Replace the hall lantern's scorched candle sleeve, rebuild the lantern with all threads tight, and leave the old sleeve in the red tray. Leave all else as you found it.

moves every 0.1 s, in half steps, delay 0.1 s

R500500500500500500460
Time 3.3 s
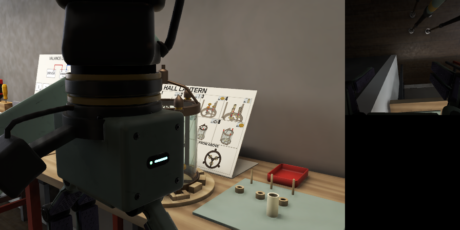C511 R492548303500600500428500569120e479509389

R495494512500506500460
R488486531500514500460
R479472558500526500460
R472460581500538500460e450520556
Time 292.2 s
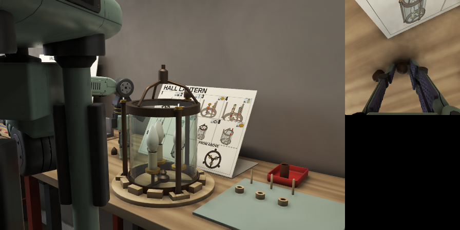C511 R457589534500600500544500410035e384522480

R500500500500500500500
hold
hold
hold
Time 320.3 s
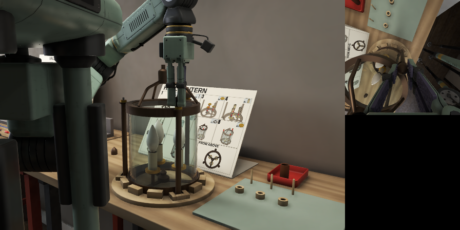C511 R506527443500600500455500411023e443509491

R498500501500616500500e498500501
R498500501500618500500e498500501
R500500500500618500500e500500500
R501500502500616500500e500500500
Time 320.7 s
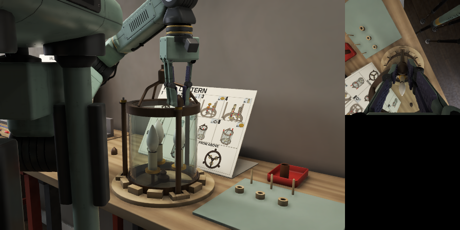C511 R506527443500600500404500473023e443509491

R501500502500618500500e498500501
R501500502500618500500e498500501
R501500502500620500500e498500501
R501500502500618500500e498500501
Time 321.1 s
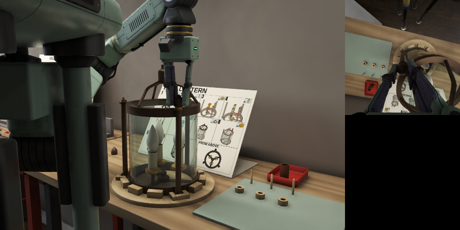C511 R506527443500600500416500554023e443509491

R501500502500616500500e498500501
R501500502500616500500e498500501
R501500502500618500500e498500501
R501500502500594500500e498500501
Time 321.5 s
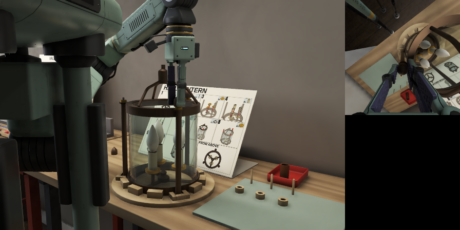C511 R506527443500600500483500599023e443509491

R501500502500550500500
hold
hold
R501500502500498500510
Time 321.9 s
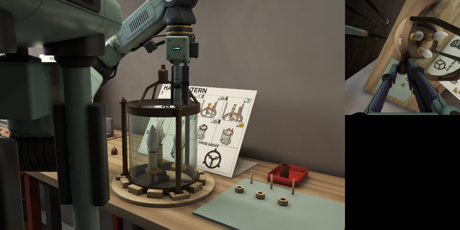C511 R506527443500600500516500599023e444509491

R501500502500498500508
hold
hold
R499500498500492500500
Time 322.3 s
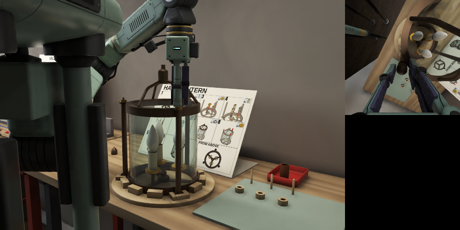C511 R506527443500600500515500599031e443509491

R499500498500454500500
R500500500500410500500e448446473
R500500500500386500500
R500500500499384498500e456454471
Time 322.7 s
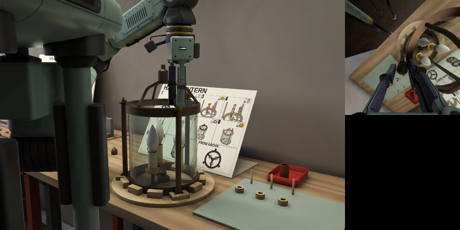C511 R506527443499600500473500596031e438504489

R500500500499384498500e482482489
R501500502500382500500e498498499
R500500500500384500500e502502501
R500500500500384500500e502502501
